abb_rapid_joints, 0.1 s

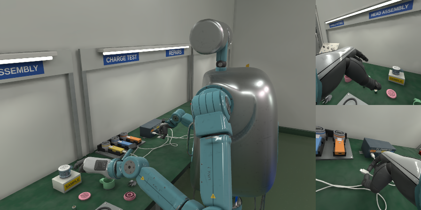R joints -1 13 18 109 2 -66 48, 444 -422 46, 28 18 -94, 60 -80 2, 2, tips 18 34 106, 19 58 108, 7 45 63. L joints -12 31 1 132 3 -40 74, 469 277 207, 65 -44 -62, -74 -55 -39, 57, tips 15 3 125, 15 -96 125, 7 -44 74. Torso joints 362. Base. Camera -34 907 656, 34 -90 -26, -94 -34 -2
T_ROB_R: MoveAbsJ [-0.9,13.0,17.7,109.1,2.1,-66.2,48.0], vmax, fine, tool0;
T_ROB_R: g_MoveTo 2.2;
T_ROB_R: Set_thumb [18.3,34.0,106.0];
T_ROB_R: Set_index [19.0,57.6,107.8];
T_ROB_R: Set_middle [6.5,44.9,63.3];
T_ROB_L: MoveAbsJ [-11.7,31.1,1.3,131.7,2.8,-39.8,73.6], vmax, fine, tool0;
T_ROB_L: g_MoveTo 57.2;
T_ROB_L: Set_thumb [14.9,2.6,124.8];
T_ROB_L: Set_index [15.0,-95.6,125.4];
T_ROB_L: Set_middle [6.6,-43.7,74.4];
Set_torso [361.6];
Set_base [0.0,0.0,0.0];

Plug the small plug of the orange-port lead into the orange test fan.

T_ROB_R: MoveAbsJ [2.4,11.7,11.9,107.6,-9.9,-70.3,62.2], vmax, fine, tool0;
T_ROB_R: g_MoveTo 0.0;
T_ROB_R: Set_thumb [18.4,36.1,105.0];
T_ROB_R: Set_index [19.0,53.1,105.3];
T_ROB_R: Set_middle [6.6,44.9,63.6];
T_ROB_L: g_MoveTo 57.3;
T_ROB_L: Set_thumb [14.9,2.7,124.7];
T_ROB_L: Set_index [15.1,-95.5,125.4];
T_ROB_L: Set_middle [6.6,-43.7,74.5];
